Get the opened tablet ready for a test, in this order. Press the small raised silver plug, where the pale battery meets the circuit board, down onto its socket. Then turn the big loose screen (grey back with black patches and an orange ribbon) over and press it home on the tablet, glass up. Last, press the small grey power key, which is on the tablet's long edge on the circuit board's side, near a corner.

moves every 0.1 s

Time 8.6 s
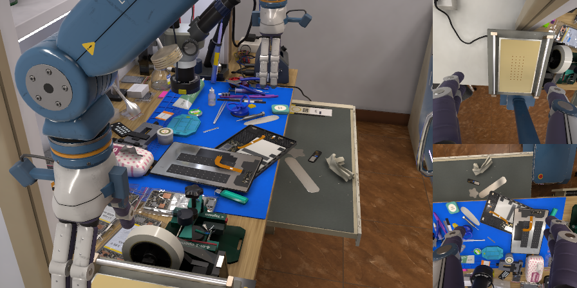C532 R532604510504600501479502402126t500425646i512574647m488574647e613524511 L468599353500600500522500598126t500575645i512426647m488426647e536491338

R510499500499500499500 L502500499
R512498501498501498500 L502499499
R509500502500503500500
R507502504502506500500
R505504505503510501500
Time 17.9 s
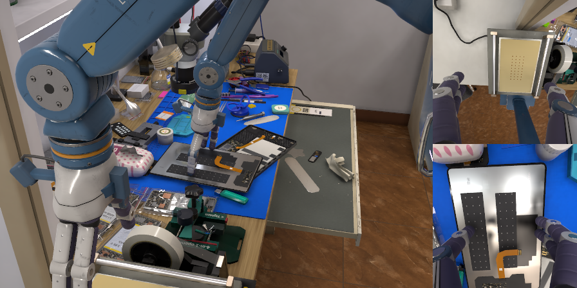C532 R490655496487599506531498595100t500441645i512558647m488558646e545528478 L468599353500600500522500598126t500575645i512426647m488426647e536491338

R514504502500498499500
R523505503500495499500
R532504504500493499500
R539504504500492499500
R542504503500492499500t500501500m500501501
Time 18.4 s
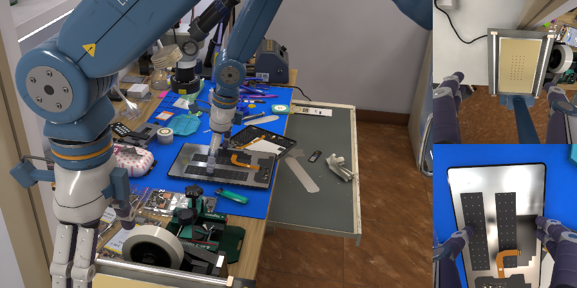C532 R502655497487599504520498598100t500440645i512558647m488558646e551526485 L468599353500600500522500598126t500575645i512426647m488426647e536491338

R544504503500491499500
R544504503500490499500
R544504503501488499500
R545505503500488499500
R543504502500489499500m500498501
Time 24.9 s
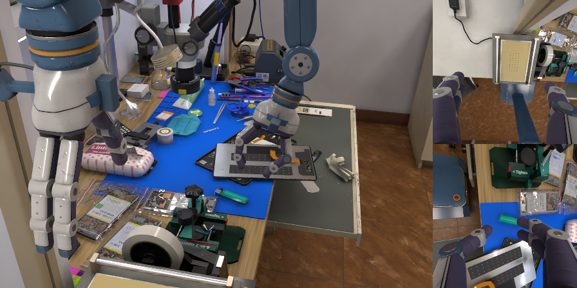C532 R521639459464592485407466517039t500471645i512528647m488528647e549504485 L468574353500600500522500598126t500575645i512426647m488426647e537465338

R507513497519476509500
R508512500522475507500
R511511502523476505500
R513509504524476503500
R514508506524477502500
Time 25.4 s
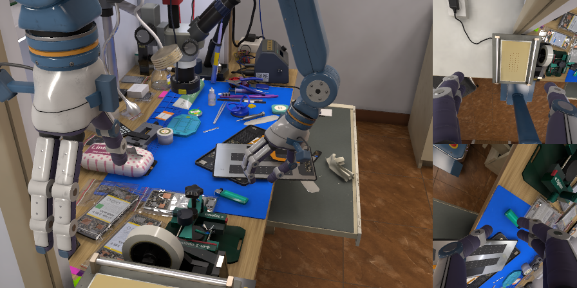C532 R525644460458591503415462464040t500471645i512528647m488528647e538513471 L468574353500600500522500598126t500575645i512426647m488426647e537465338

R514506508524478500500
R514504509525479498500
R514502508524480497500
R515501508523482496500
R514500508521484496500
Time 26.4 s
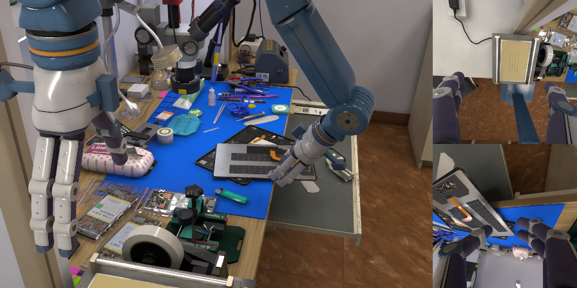C532 R536645469454580539458519411040t500471645i512528647m488528647e530527453 L468574353500600500522500598126t500575645i512426647m488426647e537465338

R505498501505496498500
R503499501
R502500500501500500500
hold
hold
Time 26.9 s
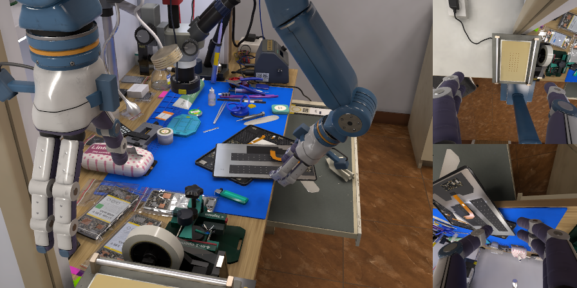C532 R537645469454579540461523411040t500471645i512528647m488528647e529528452 L468574353500600500522500598126t500575645i512426647m488426647e537465338

hold
hold
hold
R503500500
hold
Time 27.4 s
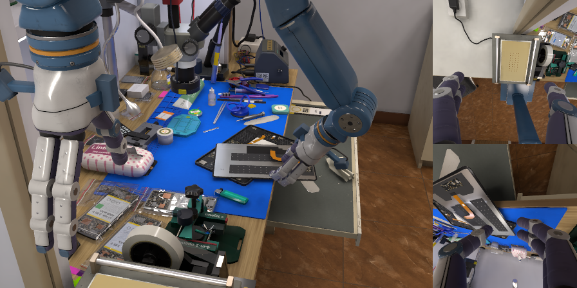C532 R537645469454579540461523411040t500471645i512528647m488528647e529528452 L468574353500600500522500598126t500575645i512426647m488426647e537465338

hold
R504502501505496498500
R507504503512491496500
R511505504520485494500
R515506504526480491500
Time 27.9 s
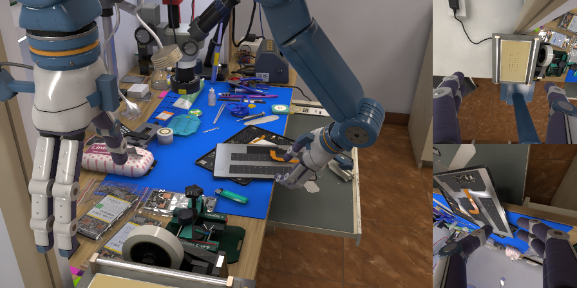C532 R540647471452573549479544413040t500471645i512528647m488528647e529535448 L468574353500600500522500598126t500575645i512426647m488426647e537465338

R516505502529479488500
R518503499530478487500
R519501495530478487500
R518501494529480487500
R515506495527485490500
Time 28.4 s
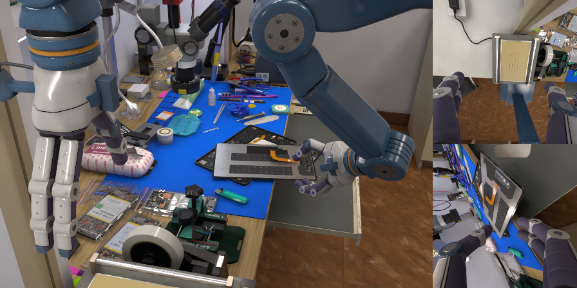C532 R548648470446556563520581445040t500471645i512528647m488528647e531554435 L468574353500600500522500598126t500575645i512426647m488426647e537465338

R510513497524491496500
R503520502519499502500
R498524507514504506500
R494519512509507507500
R492512515506510505500
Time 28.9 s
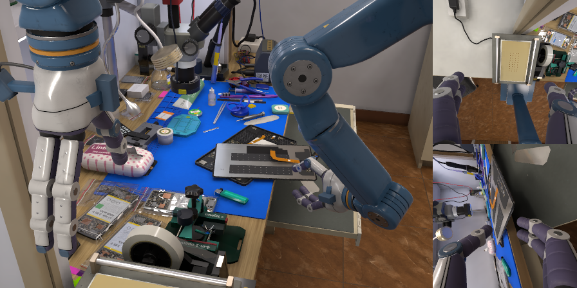C532 R547657474446530578518595476040t500471645i512528647m488528647e540572434 L468574353500600500522500598126t500575645i512426647m488426647e537465338

R490507515503511503500
R491504514501509501500
R493502512500507500500
R496501508500505500500
hold
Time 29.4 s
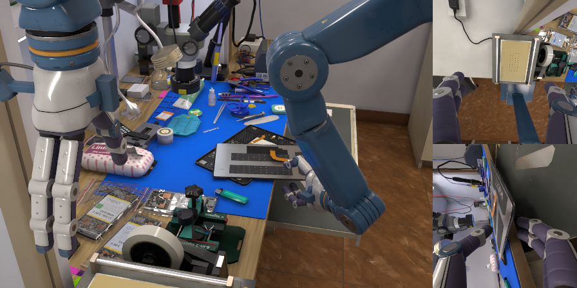C532 R543660480456528586513596476040t500471645i512528647m488528647e539571436 L468574353500600500522500598126t500575645i512426647m488426647e537465338

R501499500
hold
hold
Rt500505500i500495500m500495500
hold
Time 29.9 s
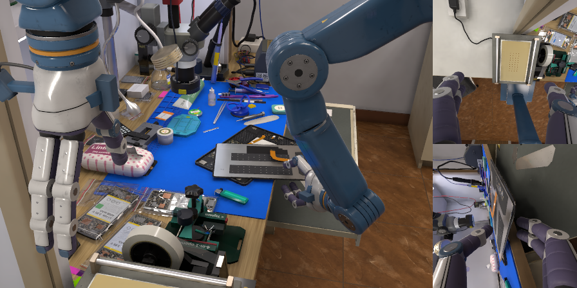C532 R543659480456528586513596476036t500473645i512526647m488526647e539571437 L468574353500600500522500598126t500575645i512426647m488426647e537465338

Rt500505500i500495500m500495500
Rt500505500i500495500m500495500
Rt500505500i500495500m500495500
Rt500505500i500495500m500495500
Rt500505500i500495500m500495500
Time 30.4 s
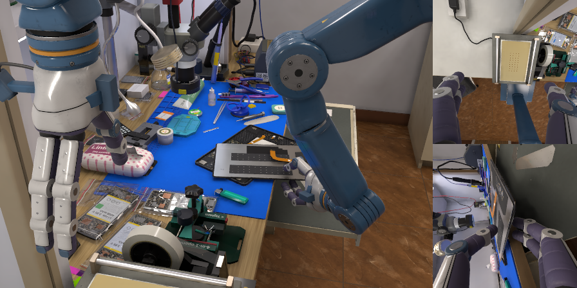C532 R543659480456528586513596476021t500480645i512519647m488519647e539571436 L468574353500600500522500598126t500575645i512426647m488426647e537465338

Rt500505500i500495500m500495500
Rt500505500i500495500m500495500
Rt500505500i500495500m500495500
Rt500505500i500495500m500495500
Rt500505500i500495500m500495500
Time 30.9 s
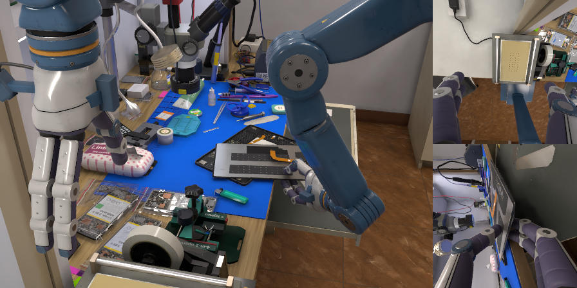C532 R543659480456528586513596476008t500487645i512512647m488513647e539571436 L468574353500600500522500598126t500575645i512426647m488426647e537465338

Rt500505500i500495500m500495500
Rt500505500i500495500m500495500
R501498500t500499500i500495500m500495500
R501493500501501501500t500505497i500496498m500496498
R502486500502501502500t500517491i500488494m500489494
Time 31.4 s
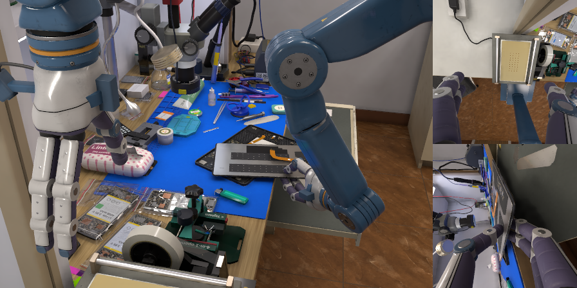C532 R543658480457527586512596476000t500490645i512507647m488507647e538570436 L468574353500600500522500598126t500575645i512426647m488426647e537465338

R502479500503501503500t500527484i500481489m500482489
R501474500504502506500t500528483i500478488m500480489
R500471500502503513500i500478488
R499468500500504520500
R497465501498505524500
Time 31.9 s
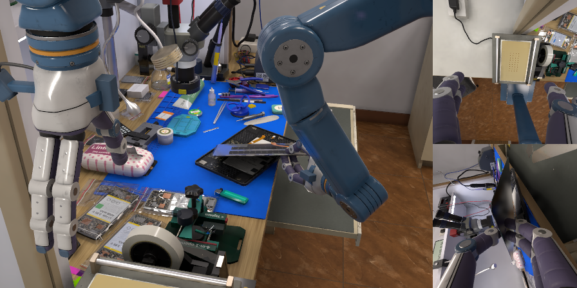C532 R542642480456515589489597478000t500492645i512506645m488506645e535563433 L468574353500600500522500598126t500575645i512426647m488426647e537465338

R495464502496505527500i500480489
R494465502495504530500
R494467503493504531500
R492469504491503533500
R491473504489502533500
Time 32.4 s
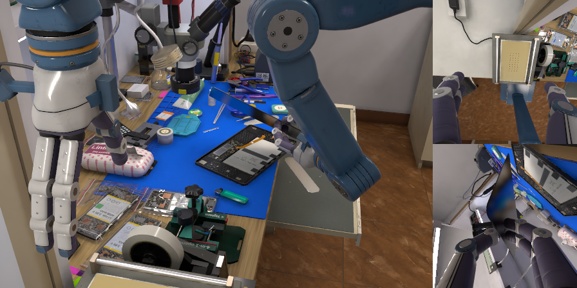C532 R538624483458504591438571468000t500492645i512505645m488506645e531551429 L468574353500600500522500598126t500575645i512426647m488426647e537465338

R491478504487502533500
R490483504485501535500
R490490504485501535500
R490496504484501535500
R489499505484501536500
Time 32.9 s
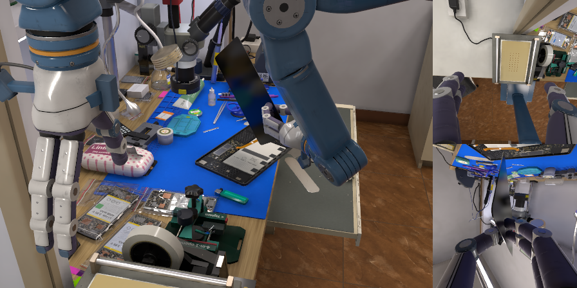C532 R531618485458503590410509457000t500493645i512505645m488506646e529542430 L468574353500600500522500598126t500575645i512426647m488426647e537465338

R489500505484501536500t500527482i500481491m500479489
R490503505485501535500
R490507504485501534500
R492511504485501532500
R492514503485501532500t500525484i500479489m500478488
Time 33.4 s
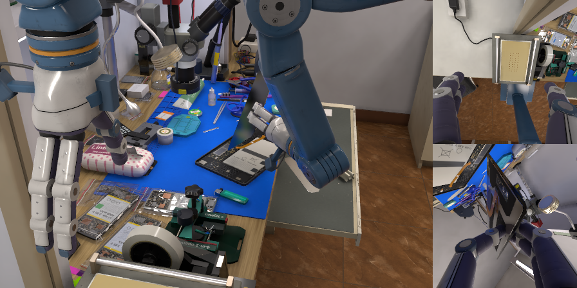C532 R525622488458503591425442467000t500494643i512507647m488507646e529543435 L468574353500600500522500598126t500575645i512426647m488426647e537465338

R493515503487501530500
R494515503487500528500t500524485i500477487m500477487
R495515502488500527500
R497513501489501525500
R498509501490501522500
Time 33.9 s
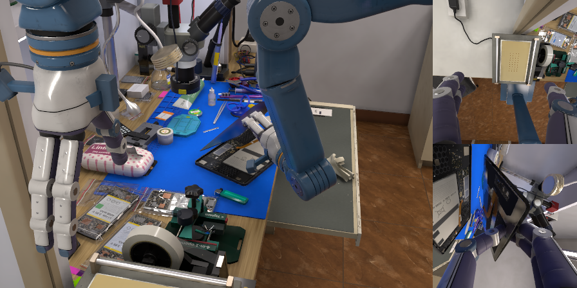C532 R521630490458502591464408486000t500494643i512507647m488507646e530550438 L468574353500600500522500598126t500575645i512426647m488426647e537465338

R500506500491500518500
R501502500495500510500
hold
hold
R502499499
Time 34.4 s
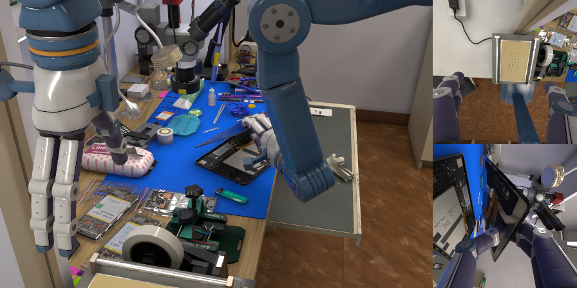C532 R521632490458503591476403492000t500494643i512508647m488507646e531551439 L468574353500600500522500598126t500575645i512426647m488426647e537465338

Rt500523486
hold
hold
R502498498
hold
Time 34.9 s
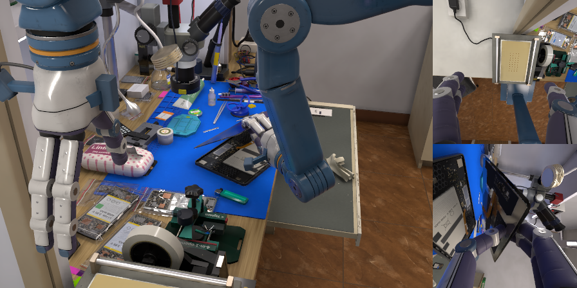C532 R521632490458503591476403492000t500494643i512508647m488507646e531551439 L468574353500600500522500598126t500575645i512426647m488426647e537465338

hold
hold
R501504500502500501500t500523487i500476486m500477486
R501510500504500501500
R502518500506501501500
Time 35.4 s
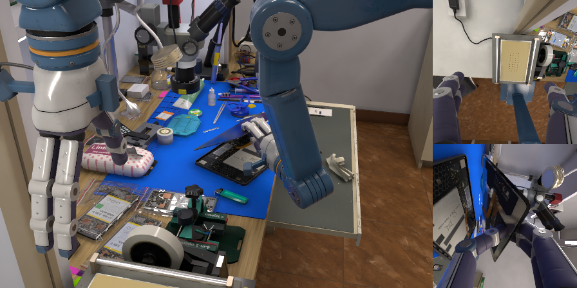C532 R520635490458499591477403488000t500494644i512507647m488507646e532554439 L468574353500600500522500598126t500575645i512426647m488426647e537465338

R502523500506501502500
R503522499502502501500
R503518498497503500500
R503513497491503499500
R504509497486504498500
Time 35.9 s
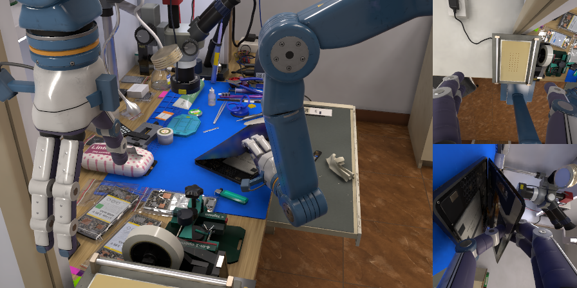C532 R521645489463504593476403494000t500494644i512507647m488507646e535564439 L468574353500600500522500598126t500575645i512426647m488426647e537465338

R504508497483505498500
R503507498481505498500
R504507498481504498500
R504508498481504498500
R504509498482504498500
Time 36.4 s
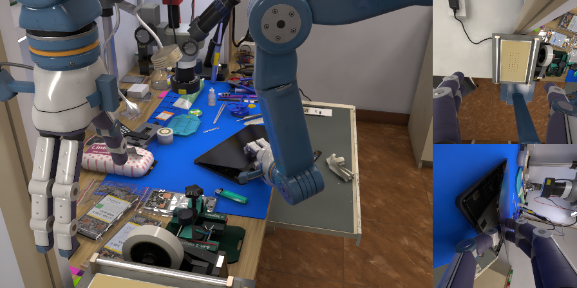C532 R523651488471536589473408529000t500492645i512506646m488505645e530551438 L468574353500600500522500598126t500575645i512426647m488426647e537465338

R504509499482503499500t500525485m500480489
R504507499485502499500
R503504499490502499500
R502502500t500527483i500479488m500481490
R502501500498501500500
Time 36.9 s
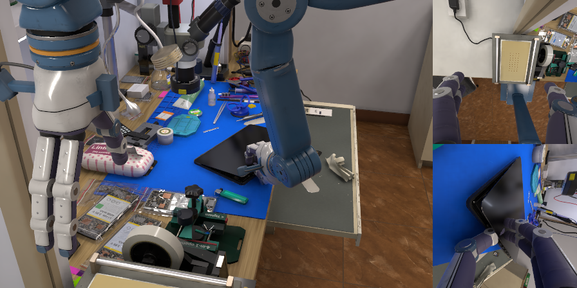C532 R523654487474552581474415546000t500491646i512506645m488505645e529544440 L468574353500600500522500598126t500575645i512426647m488426647e537465338

hold
R502499500499500499500
hold
hold
R501495503495501499500t500522488i500484492m500486493
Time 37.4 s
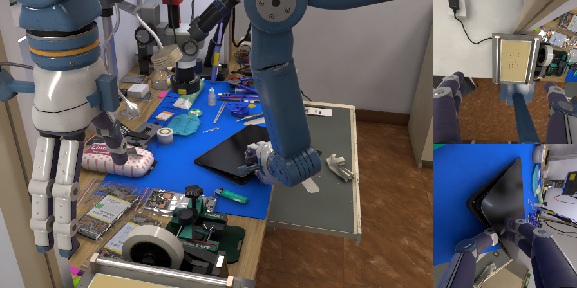C532 R523654487474553581474416547000t500491646i512506645m488505645e529543441 L468574353500600500522500598126t500575645i512426647m488426647e537465338

R500491506490503499500t500508497i500494498m500495498
R501492507486503497500t500499500i500501500m500501500
R501495506484502495500t500497500i500504500m500503500
R503498504484501494500t500496499i500506500m500505500
R504500501485501495500t500485498i500520501m500519501
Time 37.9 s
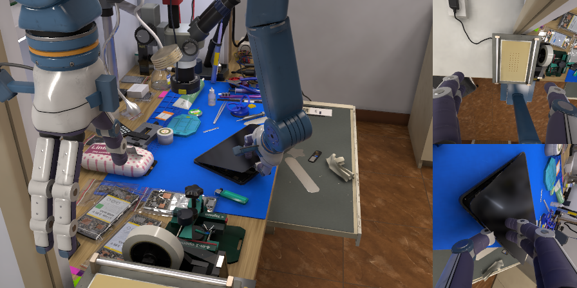C532 R523652489482574565470433568008t500485647i512509645m488509645e529529450 L468574353500600500522500598126t500575645i512426647m488426647e537465337

R506501498486501495500t500483498i500521501m500523501
R507501496489501496500t500484498i500515501m500518501
R509501495491501497500t500489498i500506500m500507501
R510503494495500498500t500492499m500499500
R509501493498500499500t500501500m500498500
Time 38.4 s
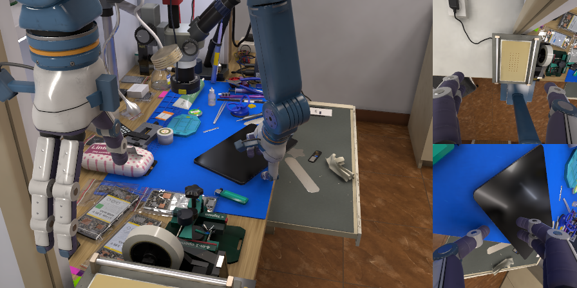C532 R526654486487584552468447578043t500467644i512526646m488527646e531523458 L468574353500600500522500598126t500575645i512426647m488426647e537465337

R510498492t500506501m500498500
R509491493t500506502
R507485495
R505485498
R502487499499501500500
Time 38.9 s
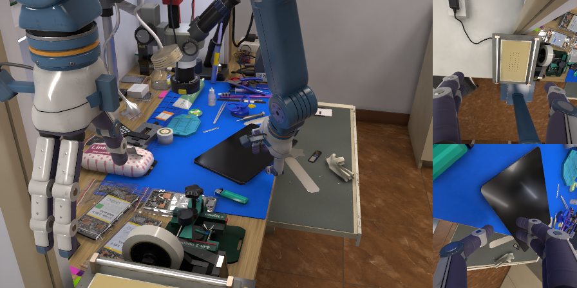C532 R529648483487585552468447579036t500473646i512526646m488526646e531519455 L468574353500600500522500598126t500575645i512426647m488426647e537465338

R494489498494504504500
R485491496488508509500
R475492494482513512500
R469491493476517514500
R468486493473519514500
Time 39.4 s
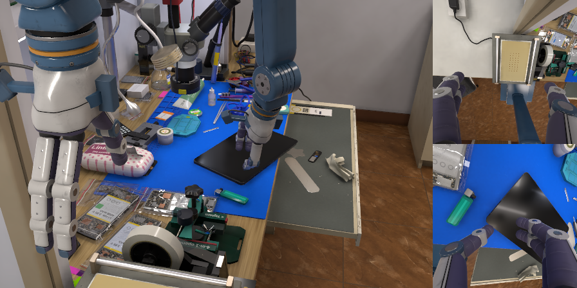C532 R515643479478594527496472596036t500473646i512526646m488526646e536508464 L468574353500600500522500598126t500575645i512426647m488426647e537465337

R471482495473519512500
R478483498478516509500
R486485501483512505500
R496491501491506502500
hold
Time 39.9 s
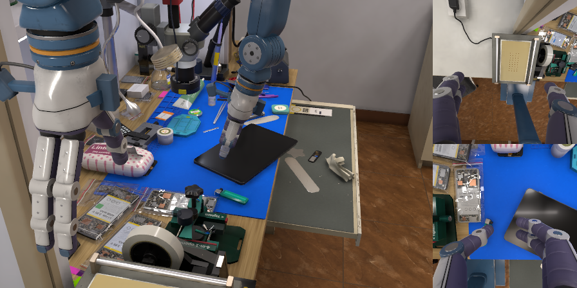C532 R506637478471596503519503598036t500473646i512526646m488526646e546501479 L468574353500600500522500598126t500575645i512426647m488426647e537465337

hold
hold
hold
hold
R502498502
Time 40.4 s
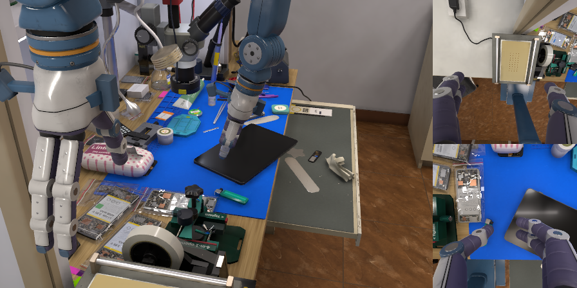C532 R506637478471596503519503598036t500473646i512526646m488526646e546501479 L468574353500600500522500598126t500575645i512426647m488426647e537465338

hold
R502498502
hold
hold
hold
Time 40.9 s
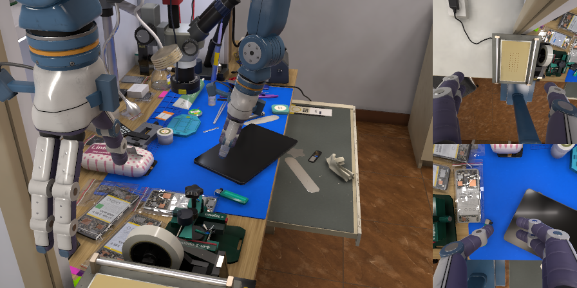C532 R506637478471596503519503598036t500473646i512526646m488526646e546501479 L468574353500600500522500598126t500575645i512426647m488426647e537465338

R503499503499502499500
R504501509495505498500
R506505518491509496500
R513509529490513492500
R520513540492517488500
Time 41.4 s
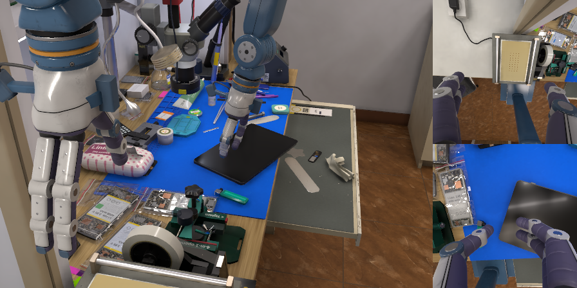C532 R508642487479598494535513593036t500473646i512526646m488526646e550506486 L468574353500600500522500598126t500575645i512426647m488426647e537465337

R528512549498520485500
R532509550502520485500
R531506544504517487500
R524502530504511491500
R514499515503505495500
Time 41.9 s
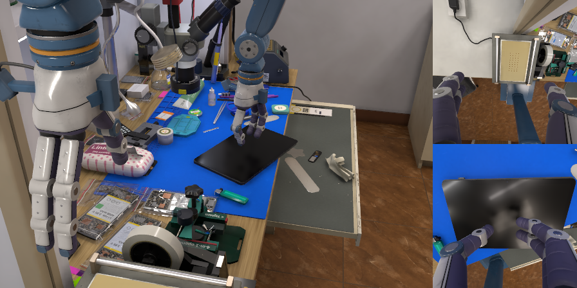C532 R520648509499600498561502579036t500473646i512526646m488526646e557514497 L468574353500600500522500598126t500575645i512426647m488426647e537465337

hold
hold
R505497499
Rt500497500i500503500m500503500
R510498497501501499500t500485500i500514500m500515500
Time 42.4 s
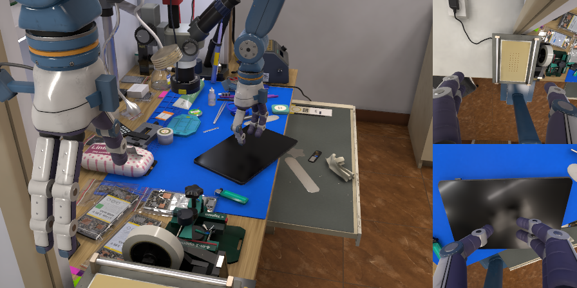C532 R520648509500600499561501579037t500473646i512527646m488526646e557515497 L468574353500600500522500598126t500575645i512426647m488426647e537465338

R515499492501502499500t500474500i500526500m500526500
R523500486501504500500t500472500i500529500m500529500
R530502482501504499500i500521500
R534503479501503499500
R535503477501503499500
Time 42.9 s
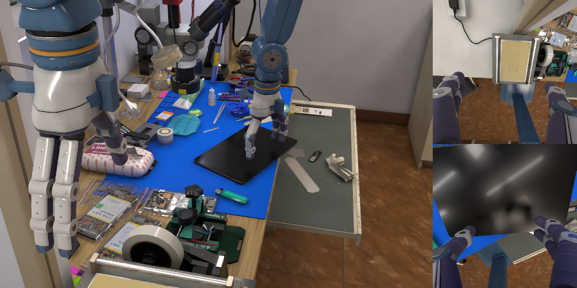C532 R531651500501600499567500574098t500442646i512557647m488557647e559514498 L468574353500600500522500598126t500575645i512426647m488426647e537465338

R532504479501502500500
R530505480501501500500t500499500
R524507484501500500500
R517510489500499500500
R511509493
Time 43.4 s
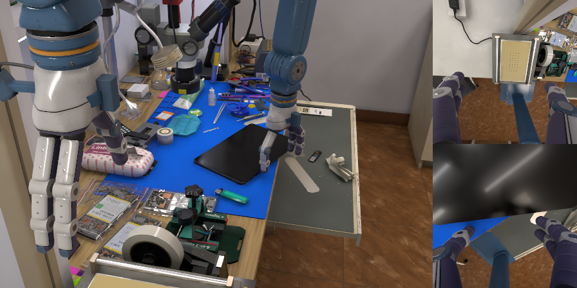C532 R539656494502600499570499571100t500441646i512558647m488558646e559517499 L468574353500600500522500598126t500575645i512426647m488426647e537465338

R508505495501501500500
R508501496
R506499497
R506498498
R506497498
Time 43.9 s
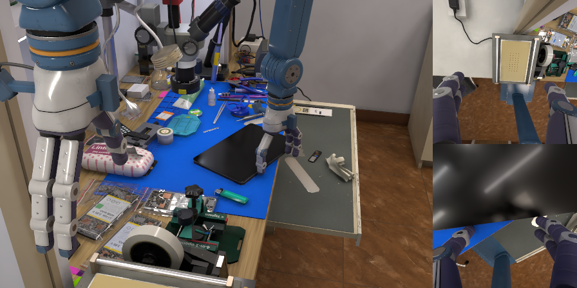C532 R537657495502600499571499570100t500441646i512558647m488558646e557519498 L468574353500600500522500598126t500575645i512426647m488426647e537465338

R508495497
R510492495
R508488497501497501500
R504485501
R496487509501496500500
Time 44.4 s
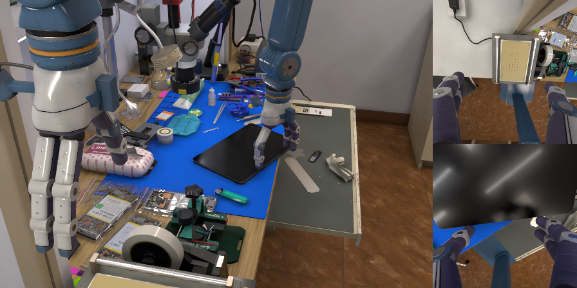C532 R535653497502600499571499571100t500441646i512558647m488558646e559516499 L468574353500600500522500598126t500575645i512426647m488426647e537465338

R486492517501495500500
R479497521501495501500
R475498523501495501500
R478498520500496501500
R485497514500497501500
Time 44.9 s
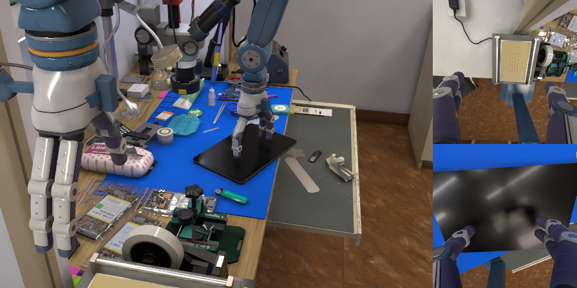C532 R521653509501600499564500576100t500441646i512558647m488558646e555518496 L468574353500600500522500598126t500575645i512426647m488426647e537465338

R494497508501498501500
R501497503
hold
hold
R504500501501501499500
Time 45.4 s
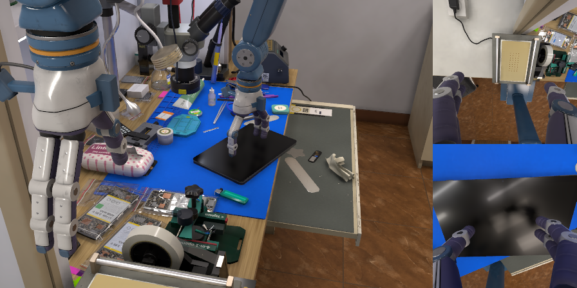C532 R520653510500600499563500577100t500441646i512558647m488558646e554519495 L468574353500600500522500598126t500575645i512426647m488426647e537465338

R504503501
R504504501501501499500
R505504501
hold
R505500501
